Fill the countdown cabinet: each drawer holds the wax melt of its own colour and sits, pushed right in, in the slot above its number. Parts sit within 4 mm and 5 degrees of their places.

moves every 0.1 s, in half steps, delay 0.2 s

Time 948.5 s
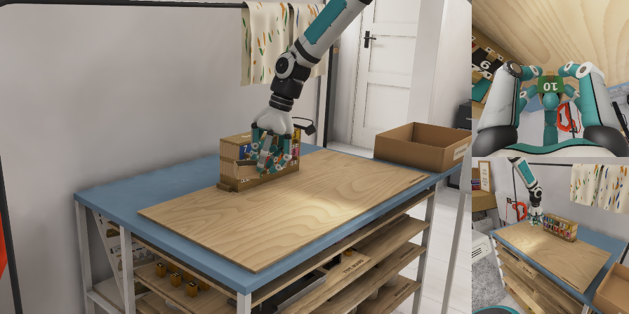C518 R519596537471596498427476436042t500465646i533490647m520523648r513483593l472490648e596464497

R588482564502566500500
R566484563502556500500
R538488560502542500500
R508494547500522500500
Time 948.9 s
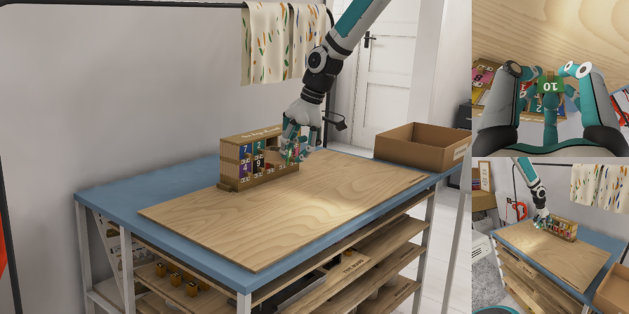C518 R539592551473595513405476480042t500465646i533490647m520523648r513483593l472490648e607457497

R489496533500508498500
R490498515
hold
R502498500
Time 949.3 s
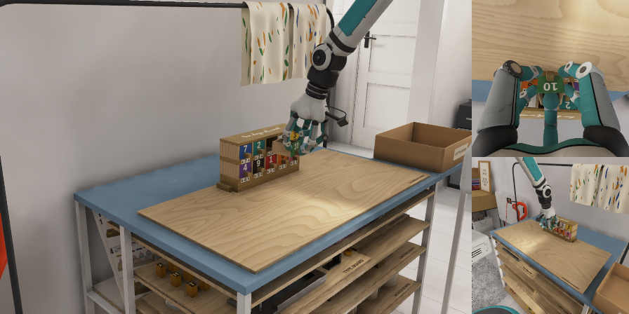C518 R543591562476595518403476499042t500465646i533490647m520523648r513483593l472490648e608458500

hold
R500498502
R493498505498504500500
R490498511498506498500
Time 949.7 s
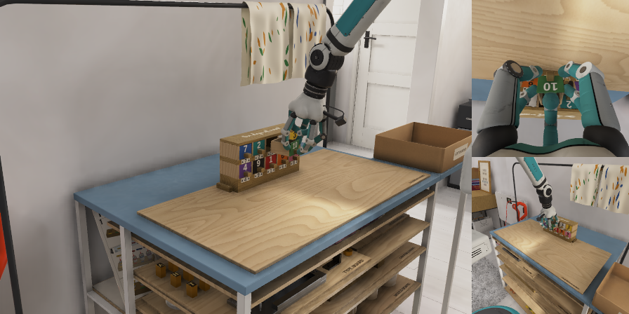C518 R542591563476595518403476499042t500465646i533490647m520523648r513483593l472490648e608459500

R490498511
R495496509
R501498508500500502500
R503498508500502502500
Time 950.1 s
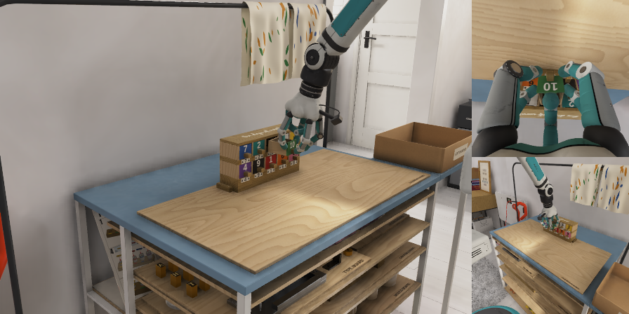C518 R540591565478596518403477502042t500465646i533490647m520523648r513483593l472490648e606460502

R499498506500504500500
R494498503500508500500
R488498502500512502500
R483500506502514502500
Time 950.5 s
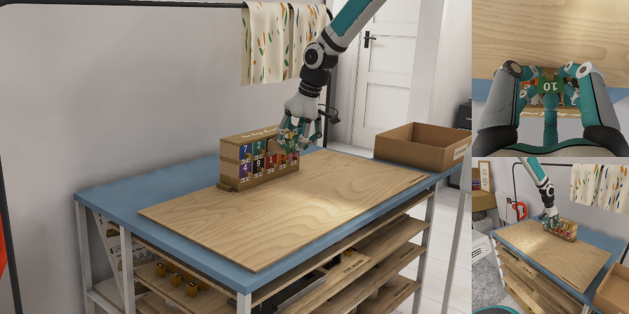C518 R539591566478596518403477504042t500465646i533490647m521522648r513483593l472490647e605461502

R481502509504512503500
R480502511504510503500
R482500514503508504500
R484500514503504504500
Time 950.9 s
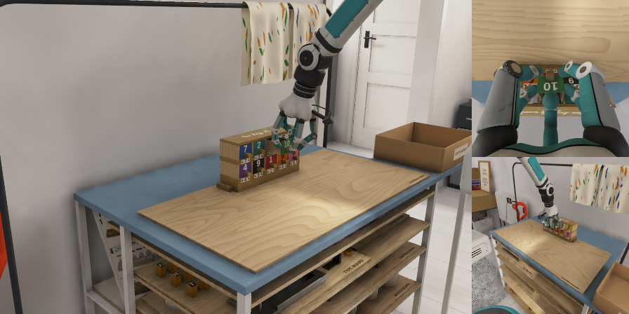C518 R536591567478595521404476512042t500465646i533490647m521522648r513483593l472490647e604462502

R486500514505502505500
R490500511505500505500
hold
hold
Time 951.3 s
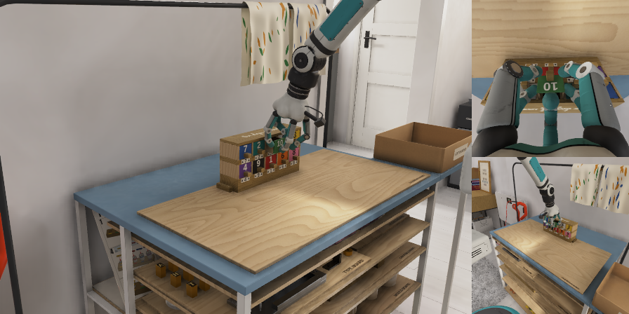C518 R531592571476594525405472515042t500465646i533490647m521522648r513483593l472490647e601464504

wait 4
R502498498
hold
hold
Rm504505500l492497500
Rm506508500l492497499
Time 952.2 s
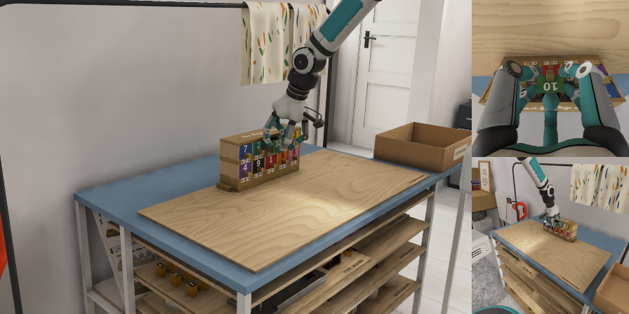C518 R531592571475593526405471514042t500465646i533490647m521523648r513483593l472490647e601464504

Rm505507499l493498498
Rm505508499l491497499
Rm501504499l495499500
Rm499503500l497500501
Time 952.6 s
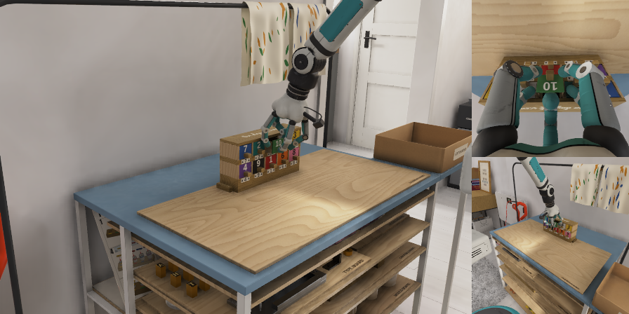C518 R531592571475593526405471514047t500465646i533490647m526529647r513483593l465487646e601464504

Rm497501500l500501501
hold
hold
R512502489496506497500
R521504481491512495500
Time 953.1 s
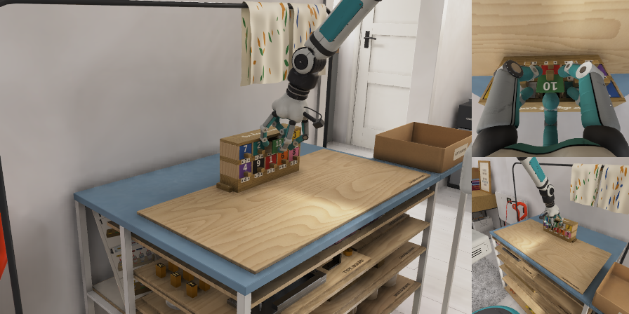C518 R531592571475593526405471514049t500465646i533490647m524533647r513483593l461487647e601464504

R534506474487520494500
R544510476483526492500
R548514486481528491500
R546514500481528493500
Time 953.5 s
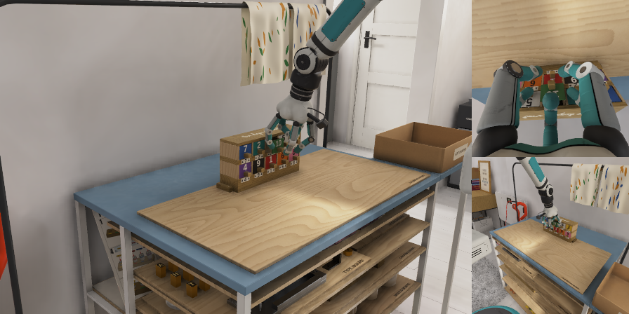C518 R538594566483597520407478530049t500465646i533490647m524533647r513483593l461487647e602463503

R537512507484522496500
R525508505488514496500
R511504506494508497500
R499500506
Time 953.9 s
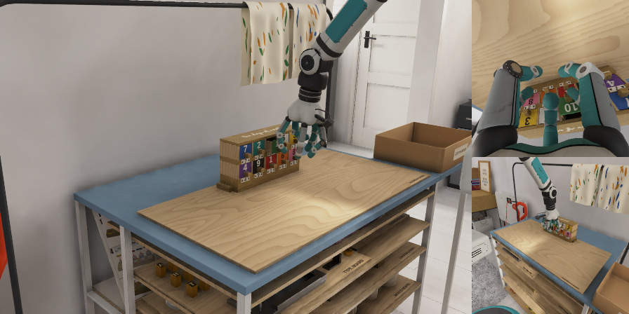C518 R546597566489599511412485546049t500465646i533490647m524533647r513483593l461487647e603464505

R495498507
R495498507
R495498507
R493498507
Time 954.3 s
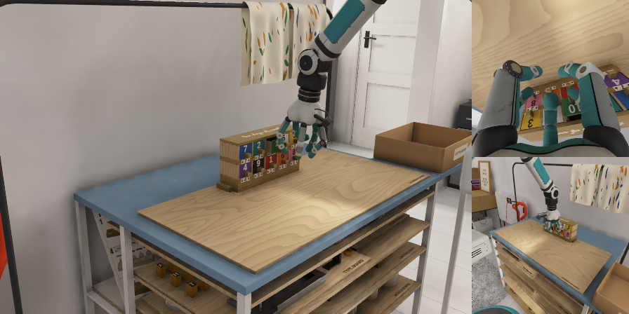C518 R545597568490599510413487548048t500465646i533490647m524533647r513483593l461487647e603465507

R493498507
R493498507
R493498509
R493498509
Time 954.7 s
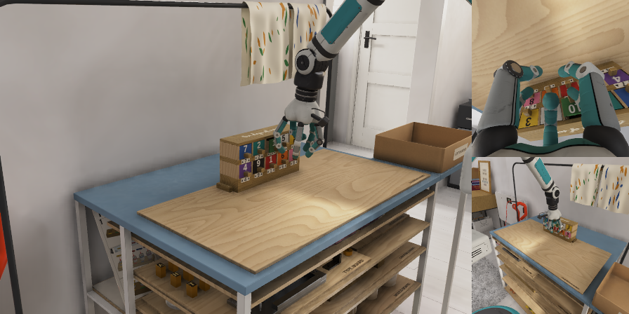C518 R544597569491599510413487548048t500465646i533490647m524533647r513483593l461487647e602467508

R493498509
R493498507
R495498505
R497498506
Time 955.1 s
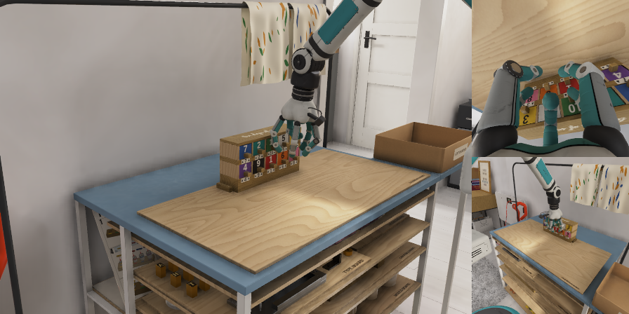C518 R541597571490599510413487548048t500465646i533490647m524533647r513483593l461487647e601468509

hold
R500498502m499503501
Rm499505501
Rm498507501
R502498498t500498500i502499500m497499500r493508522l504502500
R512494487500500500500t500495500i505498500m498501500r469542552l501501500
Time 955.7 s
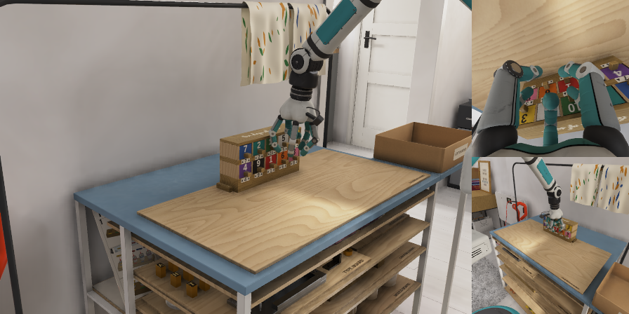C518 R541597572490599510413487548047t500465646i533490647m524531646r513483593l461487647e600469510

R524488475500496500500t500492500i508497500m501504500r466546546l497499500
R526470457502484498500t500490500i510497500m505507500r469542528l492497500
R521452446506472499500t500489500i511496500m507509500r479529509l490497500
R513444445506464499500t500489500i511496500m507509500r486519503l489497500
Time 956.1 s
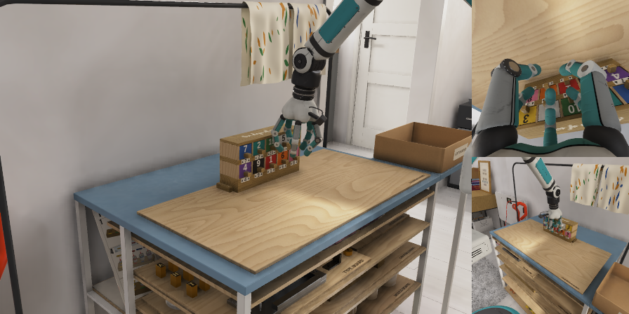C518 R544595568490599510412487545055t500459647i539488647m524533647r486519641l461487647e604464506

R510446453504464499500t500489500i511496500m507509500r490514501l489497500
R505458464504472499500t500489500i511496500m507509500r492511500l489496500
R503472476502482498500t500489500i511497500m507510500r493510500l489496500
R504486488500490498500t500489500i511497500m507510500r493510500l489496500
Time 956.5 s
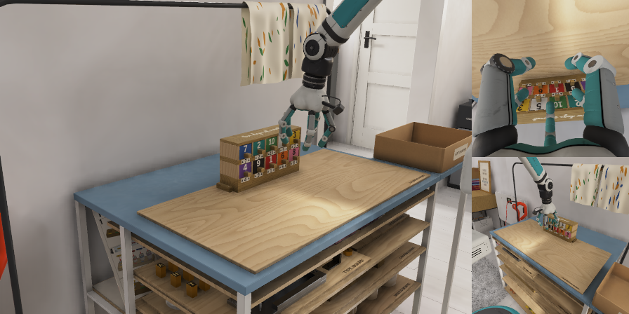C518 R546585559488599512404486523090t500446647i550484647m531543647r469542647l450484647e609457498

Rt500489500i511497500m507509500r493510500l489496500
R502498500t500489500i511496500m507509500r493509500l489496500
Rt500489500i511496500m507509500r493509500l489497500
Rt500489500i511496500m507509500r493509500l489497500
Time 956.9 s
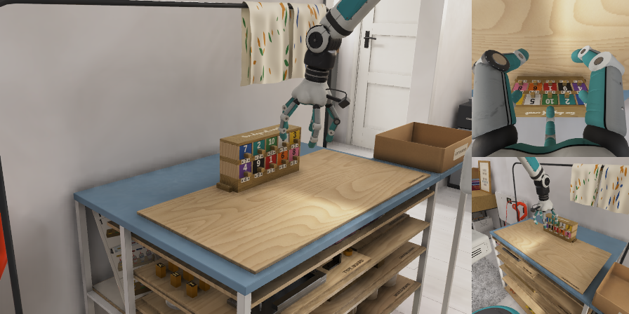C518 R546582555488599512402487514119t500432647i563480647m539554647r461554647l436479647e611454494

Rt500490500i511497500m506509500r494509500l489497500
Rt500490499i511497499m506509499r494509499l490496499
Rt500494500i508498499m505507499r495507499l493497499
Rt500496500m503504500r497504500
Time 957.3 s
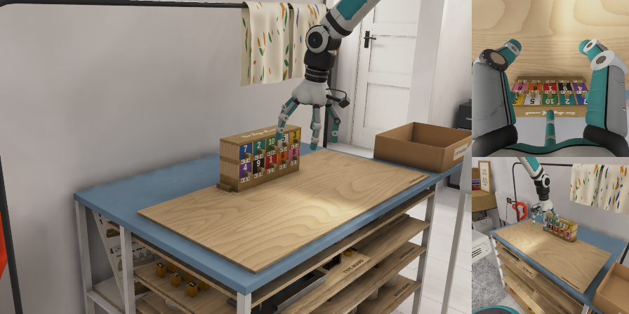C518 R546581555488599512402487514148t500418647i578475647m548566647r452566647l422475647e611454494

hold
Rt500499500
hold
hold
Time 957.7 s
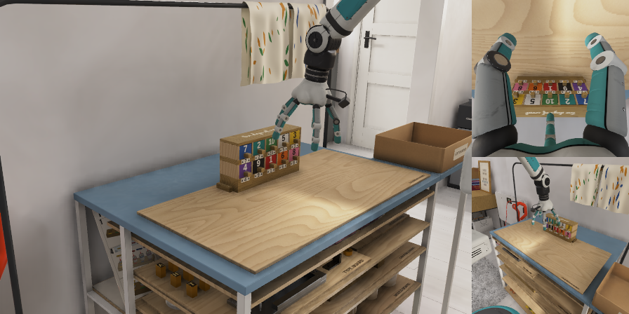C518 R546582555488599512402487514158t500410647i586473646m553573647r447573646l415472646e611454495

hold
hold
hold
hold
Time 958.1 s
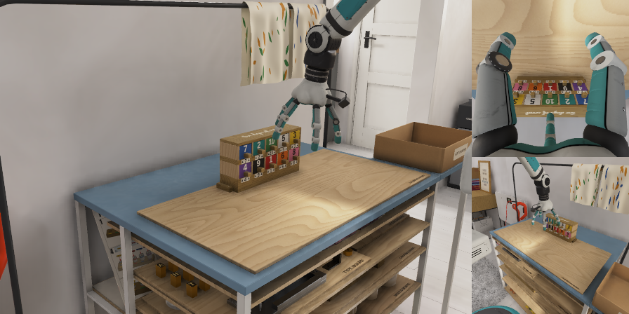C518 R546582555488599512402487514158t500410646i586473646m553573647r447573647l415472646e611454495

hold
hold
hold
hold
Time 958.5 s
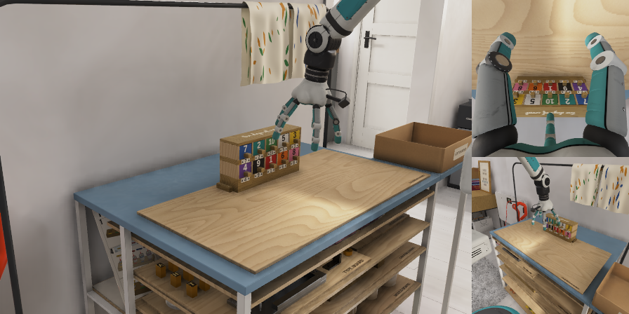C518 R546582555488599512402487514158t500410646i586473646m553573647r447573647l415472646e611454495

done
